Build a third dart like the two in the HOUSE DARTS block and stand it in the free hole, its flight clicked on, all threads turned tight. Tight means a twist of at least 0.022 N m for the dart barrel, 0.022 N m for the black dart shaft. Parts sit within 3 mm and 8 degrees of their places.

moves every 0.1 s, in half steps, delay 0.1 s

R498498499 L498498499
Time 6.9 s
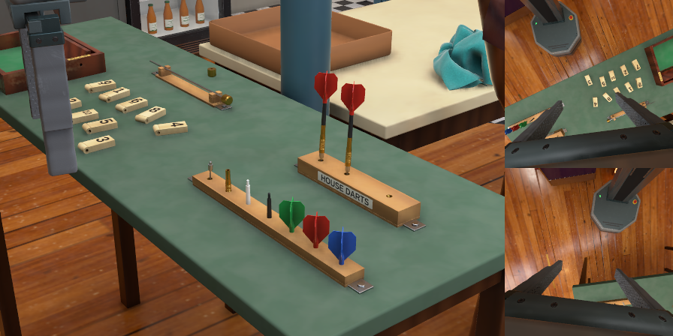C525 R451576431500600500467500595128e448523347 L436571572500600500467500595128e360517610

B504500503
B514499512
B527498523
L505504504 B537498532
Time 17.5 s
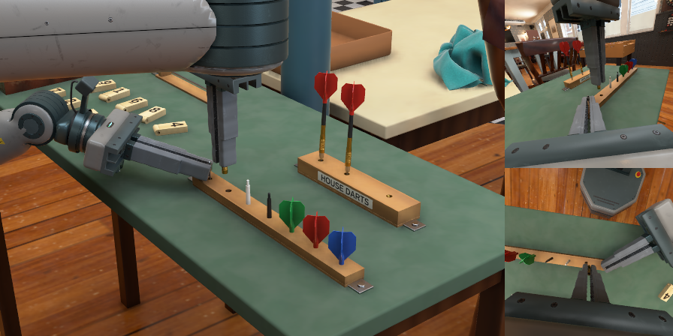C525 R487626525500600500442500582007e494549440 L482635532595527484483500401006e340648550

R462494549
R475498532
hold
hold
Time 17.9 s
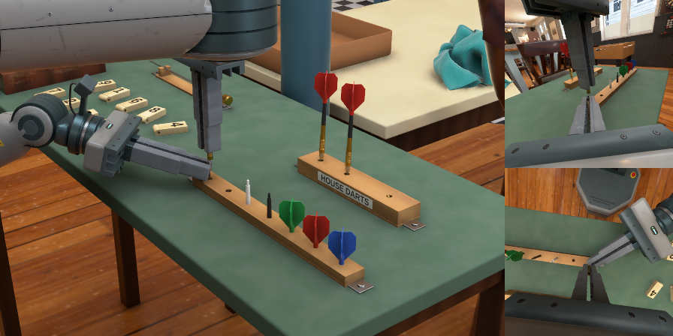C525 R482625532500600500442500582007e491548448 L482635532595526484483499401006e339649548

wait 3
R497500498
R497502498
R498504499
R498506499
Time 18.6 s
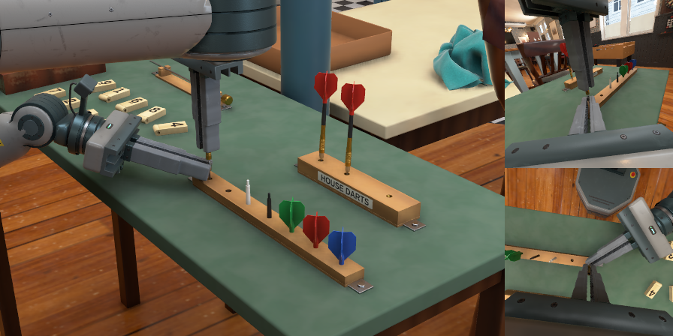C525 R481625533500600500442500582007e491548449 L482635532595526484483499401006e339649548

R498506499
R498506499500506500500
R498504499500544500500
R498502499500588500500
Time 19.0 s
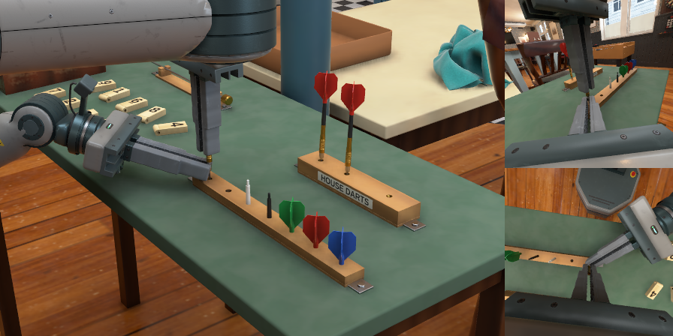C525 R482626533500600500443500582007e491549449 L482635532595526484483499401006e339649548

R498500499501624498500
R498500499501642498500e499498504
R498500499501648498500
R498500499501650498500
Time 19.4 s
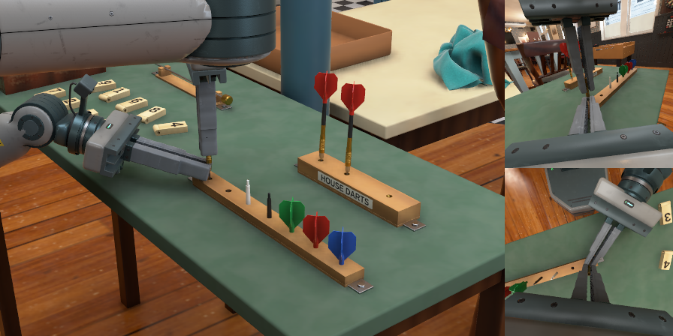C525 R482627533500600500493500600007e491550449 L482635532595526484483500401006e339649548

R497500498500650500500
R497500498500652500500
R497500498500652500500
R497500498501652498500
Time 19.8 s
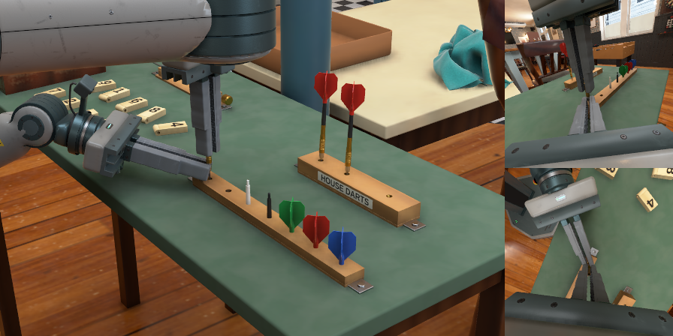C525 R482627533500600500568500573007e491549449 L482635532595526484483500401006e339649548

R497500498501650498500
R497500498501650498500
R497500498500650500500
R497500498500650500500
